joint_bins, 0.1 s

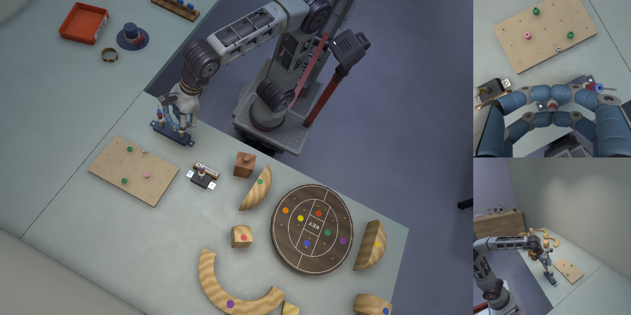R joints 26 -4 100 0 63 90, 723 -213 931, 33 -17 -93, -45 -89 0, 0, tips 18 -8 130, 18 5 130, -18 7 127, -18 -8 127. Torso joints 53. Base. Camera 1119 85 1781, -41 -8 -91, -45 89 12

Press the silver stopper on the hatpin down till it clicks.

128 128 126 128 130 128 20 128 125 129 128 132 129 128 132 129 128 124 129 128 128 128 128
